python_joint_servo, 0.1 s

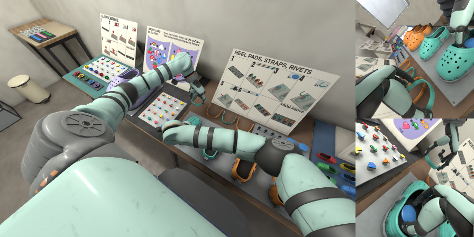R joints 78 -12 -92 76 69 -107 146, 334 199 33, 0 0 -100, 100 1 0, 23, tips 11 15 104, 13 65 105, 5 37 56. L joints 45 46 -31 75 121 -97 -39, 513 237 88, 0 0 -100, -1 100 0, 41, tips 13 -3 104, 13 -76 105, 5 -37 56. Torso joints 290. Base. Camera 94 45 594, 43 35 -83, 57 -82 -4
right.servo_j([1.364, -0.204, -1.604, 1.332, 1.197, -1.864, 2.540])
right.gripper.move(0.023)
right.move_thumb(0.011, 0.015, 0.104)
right.move_index(0.013, 0.065, 0.105)
right.move_middle(0.005, 0.037, 0.056)
left.servo_j([0.791, 0.800, -0.535, 1.302, 2.116, -1.697, -0.689])
left.gripper.move(0.041)
left.move_thumb(0.013, -0.003, 0.104)
left.move_index(0.013, -0.076, 0.105)
left.move_middle(0.005, -0.037, 0.056)
torso.move(0.290)
base.move(0.000, 0.000, 0.000)

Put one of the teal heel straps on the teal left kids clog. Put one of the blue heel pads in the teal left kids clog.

right.servo_j([1.363, -0.198, -1.583, 1.323, 1.225, -1.852, 2.504])
right.gripper.move(0.025)
right.move_thumb(0.012, 0.013, 0.104)
right.move_middle(0.005, 0.037, 0.061)
left.gripper.move(0.026)
left.move_thumb(0.013, -0.009, 0.104)
left.move_index(0.012, -0.071, 0.105)
